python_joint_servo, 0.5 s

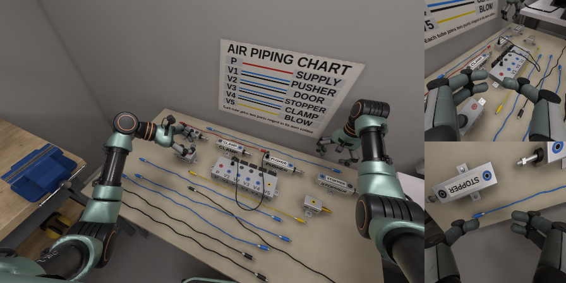R joints 44 21 59 15 -104 -64, 610 -420 84, 1 0 -100, 59 80 0, 49, tips 0 -34 130, 12 33 132, -12 33 132. L joints 20 13 95 69 -89 30, 560 113 171, 23 -83 -50, -96 -26 0, 22, tips 0 20 129, 12 -19 131, -12 -19 131. Torso joints 716. Base. Camera 132 7 675, 66 7 -75, 10 -100 0
right.servo_j([0.764, 0.365, 1.035, 0.267, -1.811, -1.124])
right.gripper.move(0.049)
right.move_thumb(0.000, -0.034, 0.130)
right.move_index(0.012, 0.033, 0.132)
right.move_middle(-0.012, 0.033, 0.132)
left.servo_j([0.352, 0.224, 1.663, 1.211, -1.562, 0.521])
left.gripper.move(0.022)
left.move_thumb(0.000, 0.020, 0.129)
left.move_index(0.012, -0.019, 0.131)
left.move_middle(-0.012, -0.019, 0.131)
torso.move(0.716)
base.move(0.000, 0.000, 0.000)

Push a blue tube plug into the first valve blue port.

right.servo_j([0.761, 0.447, 0.845, 0.322, -1.617, -1.628])
right.move_thumb(0.000, -0.034, 0.131)
left.servo_j([0.352, 0.226, 1.662, 1.213, -1.562, 0.521])
left.move_middle(-0.012, -0.018, 0.131)
